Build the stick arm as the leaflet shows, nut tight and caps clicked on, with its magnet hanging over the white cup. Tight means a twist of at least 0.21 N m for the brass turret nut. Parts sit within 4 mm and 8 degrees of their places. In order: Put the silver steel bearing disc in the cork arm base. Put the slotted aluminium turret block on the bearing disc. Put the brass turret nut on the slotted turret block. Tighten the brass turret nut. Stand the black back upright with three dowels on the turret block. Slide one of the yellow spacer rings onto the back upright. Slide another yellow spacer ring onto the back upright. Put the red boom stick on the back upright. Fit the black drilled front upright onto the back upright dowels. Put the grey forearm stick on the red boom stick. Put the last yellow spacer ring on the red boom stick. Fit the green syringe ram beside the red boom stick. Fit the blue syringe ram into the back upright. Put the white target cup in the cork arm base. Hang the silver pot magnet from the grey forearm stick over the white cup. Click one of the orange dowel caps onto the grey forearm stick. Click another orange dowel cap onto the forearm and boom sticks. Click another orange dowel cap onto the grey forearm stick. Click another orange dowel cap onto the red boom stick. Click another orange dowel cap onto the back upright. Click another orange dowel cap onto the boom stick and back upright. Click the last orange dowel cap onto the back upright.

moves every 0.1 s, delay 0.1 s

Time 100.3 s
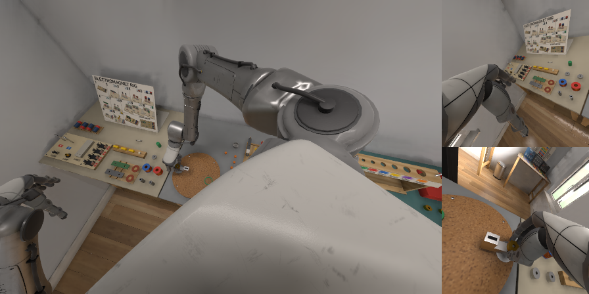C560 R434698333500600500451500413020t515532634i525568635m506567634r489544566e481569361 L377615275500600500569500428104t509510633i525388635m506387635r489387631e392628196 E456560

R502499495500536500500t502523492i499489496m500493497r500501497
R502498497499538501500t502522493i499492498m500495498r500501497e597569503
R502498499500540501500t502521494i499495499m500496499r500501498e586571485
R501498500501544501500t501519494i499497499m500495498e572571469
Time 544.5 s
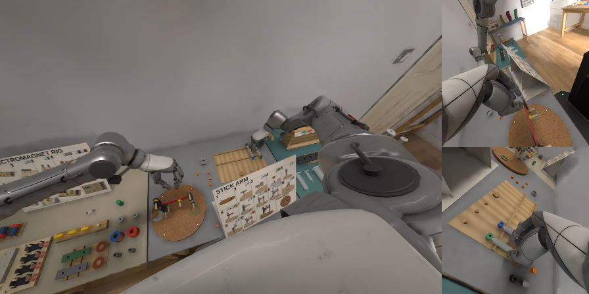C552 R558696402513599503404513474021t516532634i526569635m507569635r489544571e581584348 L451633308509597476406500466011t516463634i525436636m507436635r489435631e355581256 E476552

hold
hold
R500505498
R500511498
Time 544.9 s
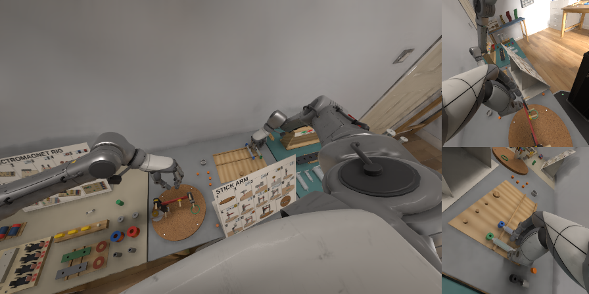C552 R558696402513599503404514474022t515532634i526570635m507569635r489544571e582584348 L451633308509597476406500466011t516463634i525436636m507436635r489435631e355581257 E476552

R499512498
R499510497501499499500
R499508498
R499506498
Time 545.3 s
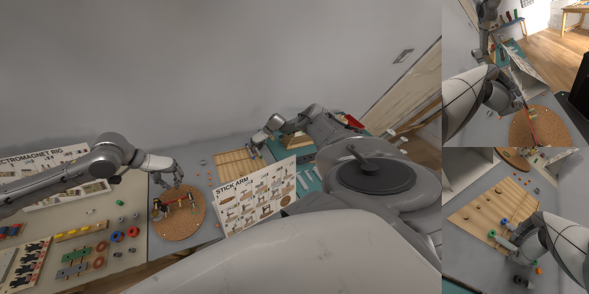C552 R558702402514599504405514473022t515532634i526570635m507569635r489544571e578592346 L451633308509597476406500466011t516463634i525436636m507436635r489435631e355581257 E476552

hold
hold
hold
hold
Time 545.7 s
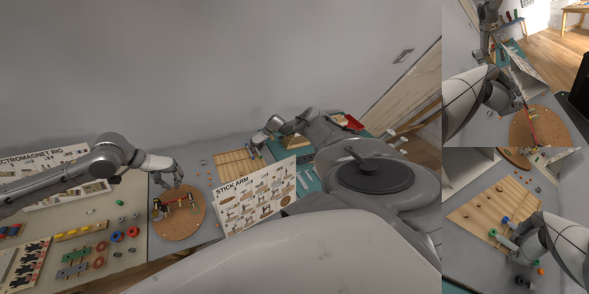C552 R558703402514599504405514473022t515532634i526570635m507569635r489544571e577593345 L451633308509597476406500466011t516463634i525436636m507436635r489435631e355581257 E476552

Rt501503500i500496500m500497500
Rt501505500i500495500m500495500
Ri500495500
Rt501504500i500494500m500495500
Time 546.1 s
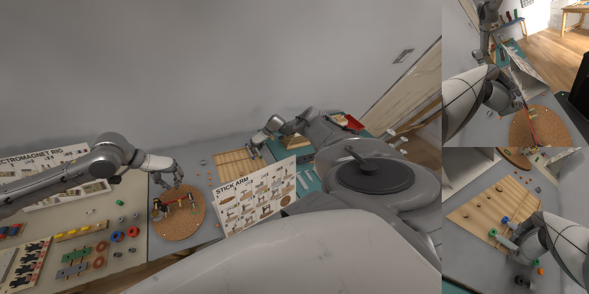C552 R558703402514599504405514473015t516535634i526566636m507566635r489544571e578593345 L451633308509597476406500466011t516463634i525436636m507436635r489435631e355581257 E476552

Rt500501500i500494500m500495500
R500499498i499499500m500499500
Rt501507498i499498499m500499499r500500499
Rt501513496i499497498m500497498r500500497
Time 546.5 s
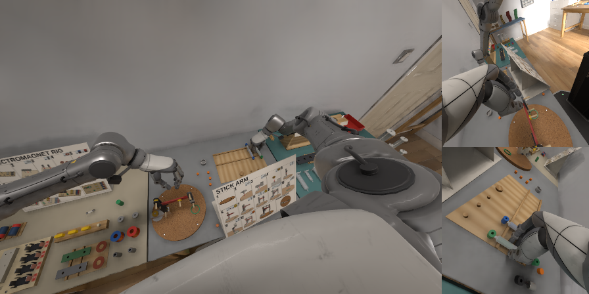C552 R558703402514599504405514473013t516534635i526563636m507563636r489544571e577593346 L451633308509597476406500466011t516463634i525436636m507436635r489435631e355581257 E476552

Rt501514496i499495498m500495498
Rt501512496m500495497r500500497
Rt501512496i499493497m499494497r500500497
Rt501512496r500500497
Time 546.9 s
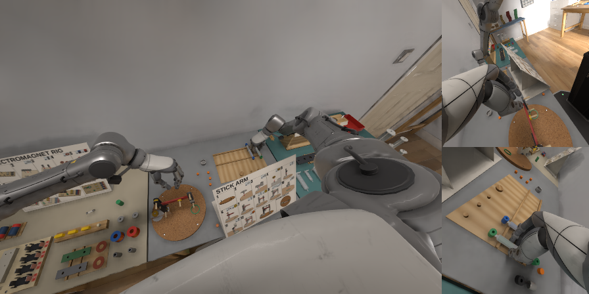C552 R558703402514599504405514473010t516537634i525564636m507564635r489544568e577593345 L451633308509597476406500466011t516463634i525436636m507436635r489435631e355581257 E476552

Rt501512497i499493498r500500497
Rt501512497r500501497
Rt501512496r500501497
Rt501512496r500501497
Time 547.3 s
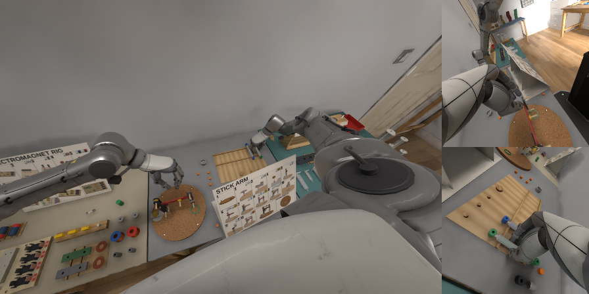C552 R558703402514599504405514473010t516537634i526563636m506564635r489545564e577593345 L451633308509597476406500466011t516463634i525436636m507436635r489435631e355581257 E476552

Rt501512496r500501497
Rt501512497
Rt501512497r500501499
R499498497t501512496
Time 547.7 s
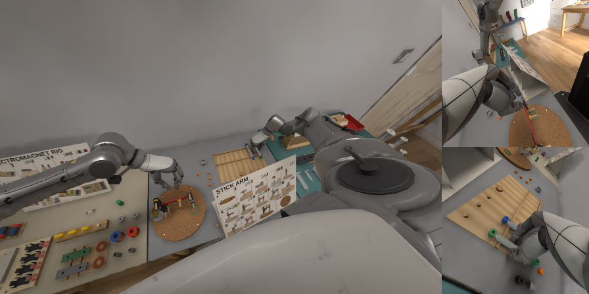C552 R558703402514599504405514473010t516537634i526563636m506564635r489546561e577593345 L451633308509597476406500466011t516463634i525436636m507436635r489435631e355581257 E476552

Rt501513496
R500498497t500513496
Rt500512496
Rt500512496
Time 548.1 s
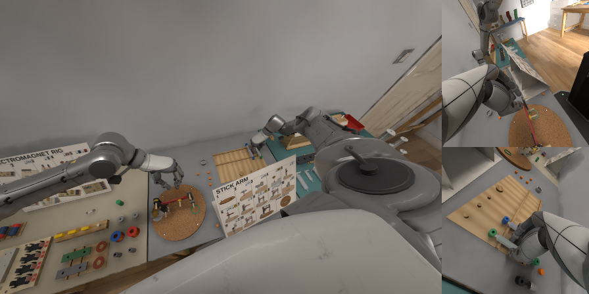C552 R558703401514599504405515473010t516537634i526563636m506564635r489546560e578593345 L451633308509597476406500466011t516463634i525436636m507436635r489435631e355581257 E476552

R499497498t500512496
R499494498t500512496
R499490498t500512496
R500482498t500512496
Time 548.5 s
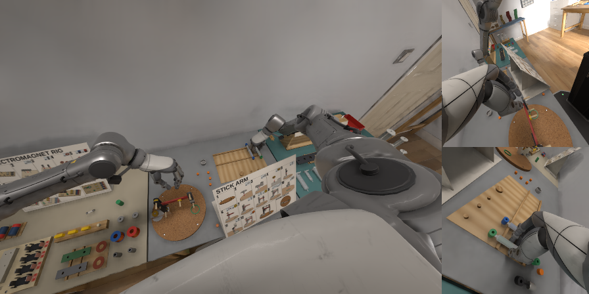C552 R558702401514599504405515473010t516537634i526563636m506564635r489546560e578591346 L451633308509597476406500466011t516463634i525436636m507436635r489435631e355581257 E476552

R500477498t500512496
R499482498t500512496
Rt500512496
Rt500512496
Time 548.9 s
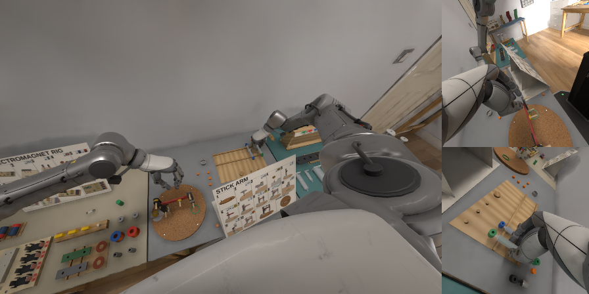C552 R558695401514599504405515473010t516537634i526563636m506564635r489546560e583582348 L451633308509597476406500466011t516463634i525436636m507436635r489435631e355581257 E476552

Rt500512496m500495498
Rt500512496
Rt500512496
Rt500512496
Rt500512496
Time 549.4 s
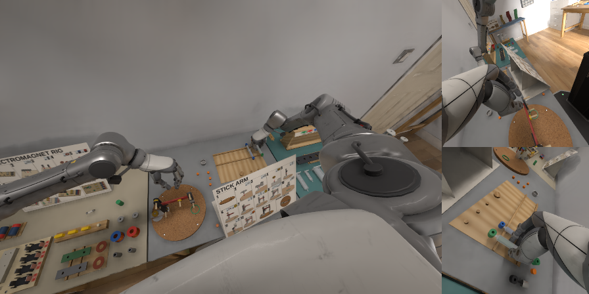C552 R558696401514599504405514473010t516537634i526563636m507564635r489546560e583583348 L451633308509597476406500466011t516463634i525436636m507436635r489435631e355581257 E476552

R499496498500501501500t500512496 L498498497
R496484496501503503500t500512496 L490493494
R491470493503505505500t499512496 L481487490
R481461487505509506500t499512497 L473481485
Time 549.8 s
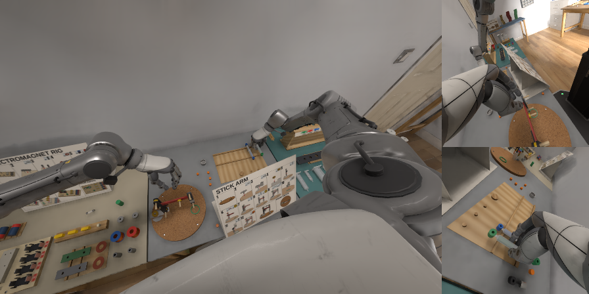C552 R557692400511599505404512476010t516537634i526563636m507564635r489546560e585580347 L448631307509597476406500466011t516463634i525436636m507436635r489435631e354580255 E476552

R471460482506511508500t499512496 L468477483
R464461479506511509500t499512496e527468489 L468477484
R462464478505512508500t499512496e523478489 L472481487
R461467479505512508500t499512496e521485487 L483489492
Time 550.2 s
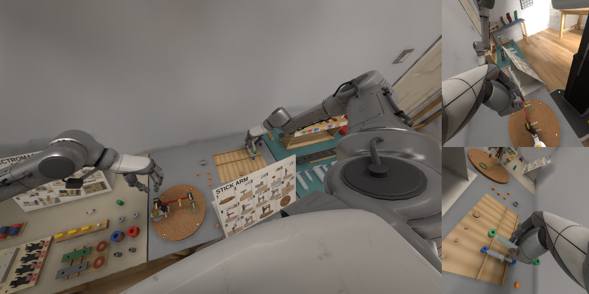C552 R544676394502599512400503492010t516537634i526563636m507564635r489546560e599563345 L435622302509597476406501466011t516463634i525436636m507436635r489435631e347570244 E476552

R461469479505511508500t499512496e520495486
R461469478505511508500t499512496
R461470477505511507500t499512496
R461470476506511507500t499512496
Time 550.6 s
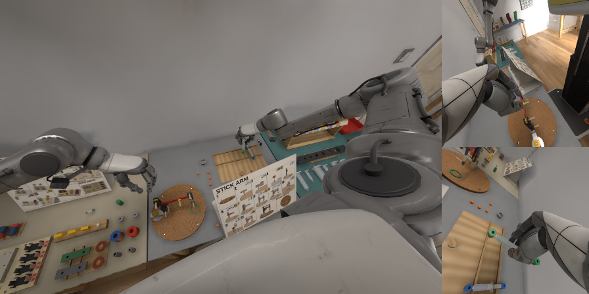C552 R527662386495598520401493510010t516537634i526563636m507564635r489546560e608558338 L432620300509597476406501466011t516463634i525436636m507436635r489435631e346567240 E476552

R460472473507511508500t499512496
R462473472507511509500t499512496 L499499498
R462474470508511509500t499512496
R462476468509511509500t499512496e497539490
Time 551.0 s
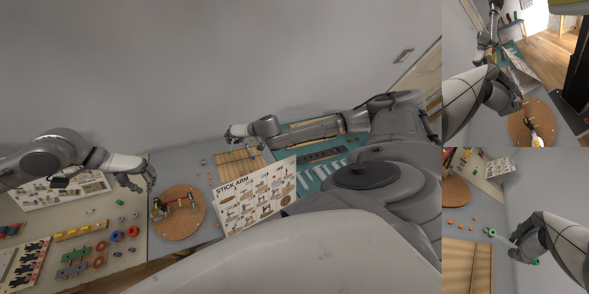C552 R510650375489595530405481525010t516537634i526563636m507564635r489546560e614568331 L432620300509597476406501466011t516463634i525436636m507436635r489435631e346567241 E476552

R462477466510510509500t499512496
R462479464510510510500t499512496 L500500499
R464482462511510510500t499512496
R465483459512510510500t499512496e472561489
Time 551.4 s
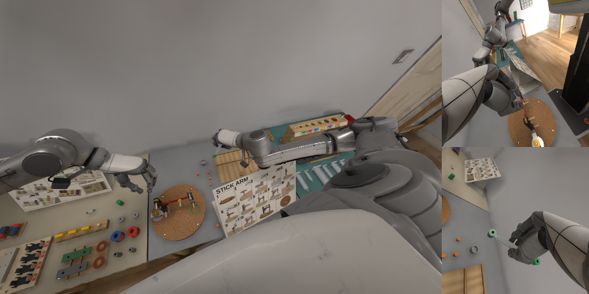C552 R494641362482588545413465535010t516537634i526563636m507564635r489546560e612586327 L432621300509596475406500466011t516463634i525436636m507436635r489435631e346567241 E476552

R466485457513509510500t499512496e464563486
R467487456513509510500t499512496e458565479
R467489455514509510500t499512496e454564473
R468491453514508510500t499512496e452559468
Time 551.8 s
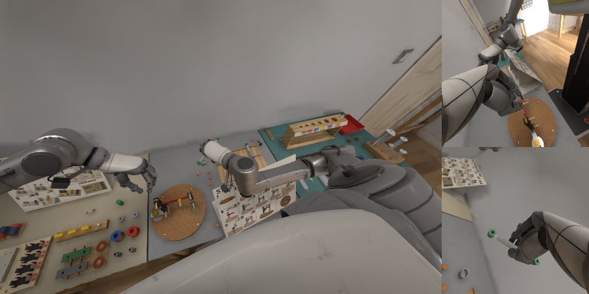C552 R480633345478575563425446539010t516537634i526563636m507564635r489546560e598612320 L432620301509597476406500466011t516463634i525436636m507436635r489435631e346567241 E476552

R470493452514508510500t499512497e452552465
R471496452514508510500t499512497e453544463
R471499452513507511500t498512496e454536463
R472503451513507512500t499512496e456530464
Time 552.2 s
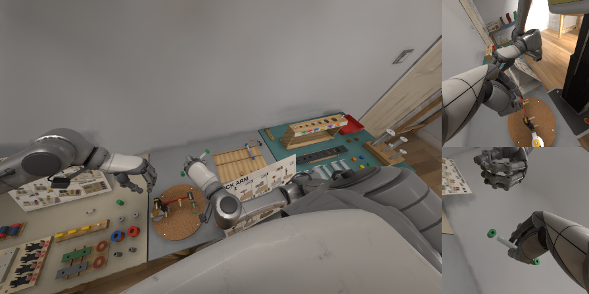C552 R468630327477557579440428535010t516537634i526563636m507564635r489546560e579634306 L432620301509597476406500466011t516463634i525436636m507436635r489435631e346567241 E476552

R474507450512507512500t498512496e458524465
R477512450511506513500t498512496
R480519450510504514500t498512496
R485527453508503514500t498512496
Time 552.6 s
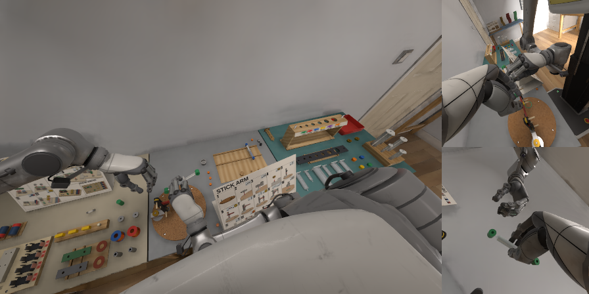C552 R457633305477536591461411525010t516537634i526563636m507564635r489546560e558646286 L432621301509597476406501466011t516463634i525436636m507436635r489435631e346567241 E476552

R489534456506501514500t498512496
R493540461504500515500t498512496e477506475
R494542467503500516500t498512496e477505469
R492538481504502516500t498512496e476503465
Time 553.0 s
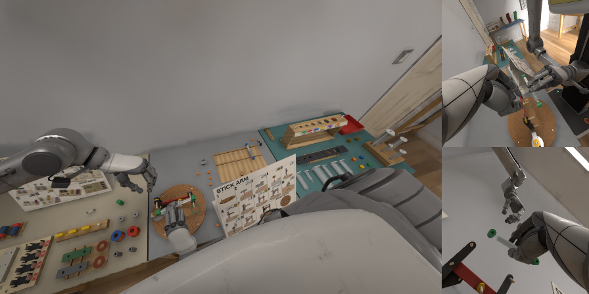C552 R453646290473524593481404519010t516537634i526563636m507564635r489546560e551649277 L432620301509597476406501466011t516463634i525436636m507436635r489435631e346567242 E476552

R490531496504504514500t498512496e474501469
R491518509502503508500t498512496e483500482
R493506516t498512496e494500497
R497500513t498512496e500500504
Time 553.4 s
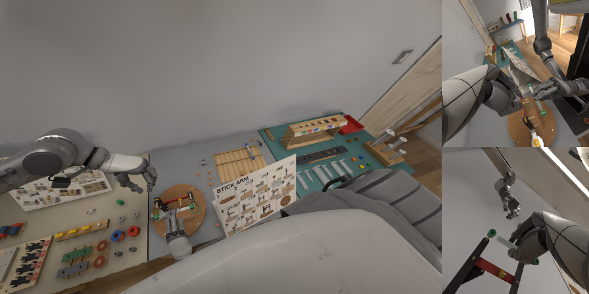C552 R449657291474514596498401514010t516537634i526563636m507564635r489546560e542650266 L432621301509597476406501466011t516463634i525436636m507436635r489435631e347567242 E476552

Rt498512496e501500503
R502500499500499500500t498512496
Rt498512496
R501499499t498512496
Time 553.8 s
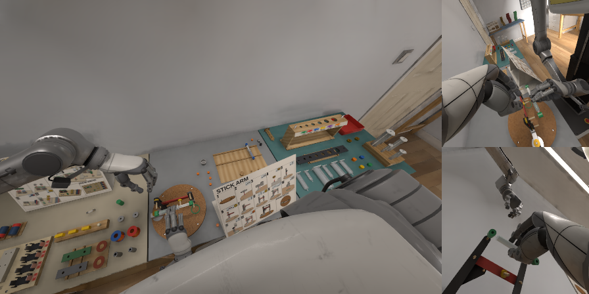C552 R448657292473514595498401514010t516537634i526563636m507564635r489546560e541649266 L432620301509597476406501466011t516463634i525436636m507436635r489435631e346567242 E476552

Rt498512496
Rt498512496
Rt498512496
Rt498512497
Rt498512497
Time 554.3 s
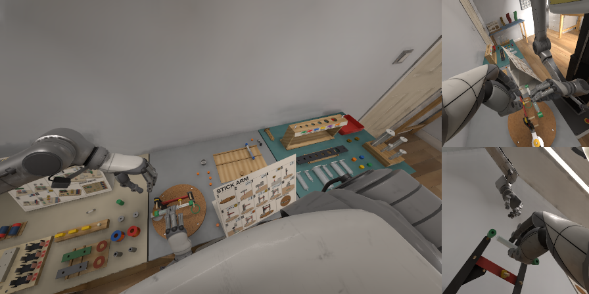C552 R448657293473515595498401514010t516537634i526563636m507564635r489546560e542649267 L432621301509597476406501466011t516463634i525436636m507436635r489435631e346567242 E476552

R502500500t498512496 L502499499
Rt498512496 L503499499
R503500500t498512496
Rt498512496
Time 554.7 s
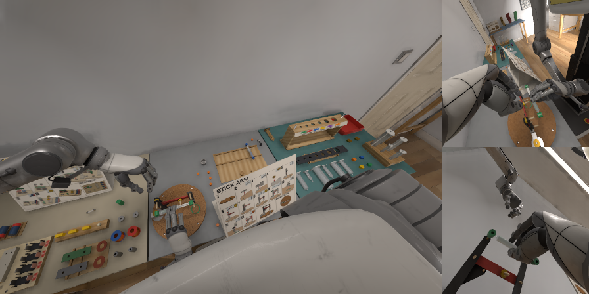C552 R449657293473515595497401514010t516537634i526563636m507564635r489546560e542650267 L433620301509597476406501466011t516463634i525436636m507436635r489435631e347567242 E476552

Rt497512496
Rt497512496
Rt497512496 L505504503
Rt497512496 L511515510501501500500
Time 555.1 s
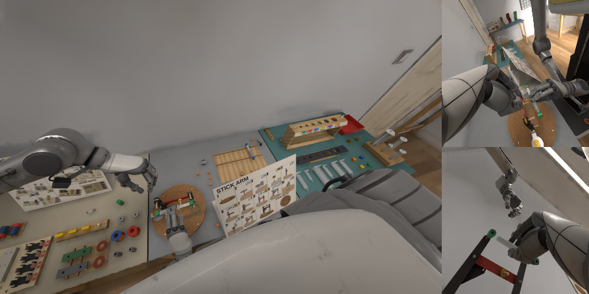C552 R449657293473515595497401514010t516537634i526563636m507564635r489546560e542650267 L433621301509597476406501466011t516463634i525436636m507436635r489435631e346567242 E476552

Rt497512496 L518526518501502501500
Rt497512496 L522533524502502501500
Rt497512496 L525536526
Rt497512496 L525537526502501501500
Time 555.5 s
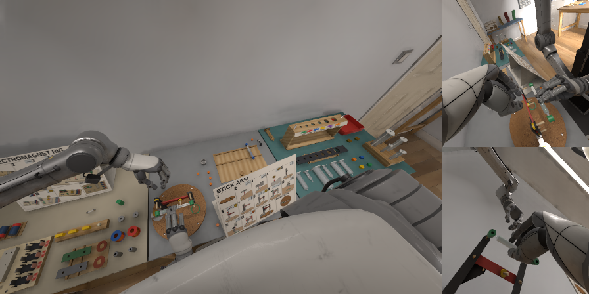C552 R449657293473515595497401515010t516537634i526563636m507564635r489546560e542649267 L442635311508597476405501469011t516463634i525436636m507436635r489435631e354580254 E476552

Rt497512496 L525537525502502501500
Rt497512496 L525537525503502501500
Rt497512496 L525535520
Rt497512496 L525530507503501501500
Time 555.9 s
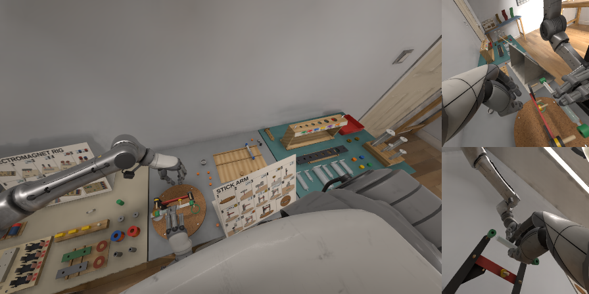C552 R449657293473515595498401514010t516537634i526563636m507564635r489546560e542649267 L452651321507597478404500471011t516463634i525436636m507436635r489435631e364591265 E476552

Rt497512497m500495499 L521521493
Rt497512497 L515510484
Rt497512496 L508502483501500500500
Rt497512496 L503499490
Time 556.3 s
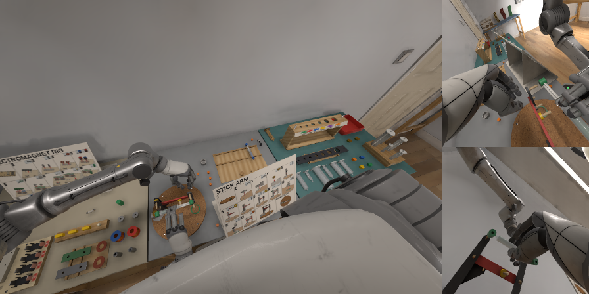C552 R449657293473515595498401514010t516537634i526563636m507563636r489546560e542649267 L458657317506598479404500472011t516463634i525436636m507436635r489435631e367596264 E476552

Rt497512496 L501499497
Rt497512496
Rt497512496
Rt497512496
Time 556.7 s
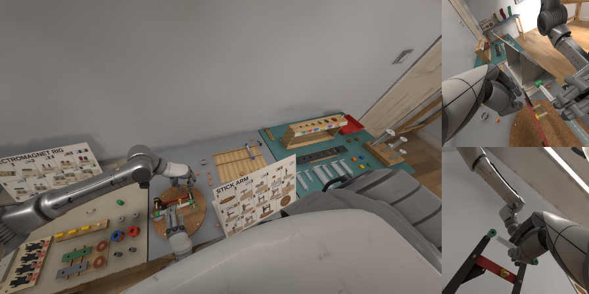C552 R449657293473515595497401514010t516537634i526563636m507563636r489546560e542649267 L458657316506598480404500472011t516463634i525436636m507436635r489435631e366597263 E476552

R501499499t497512496
Rt497512496
Rt497512496
R501500500t497512496 L501500499
R501500502500500501500t497512496 L501500497
Rt497512496 L501499496
Rt497512496
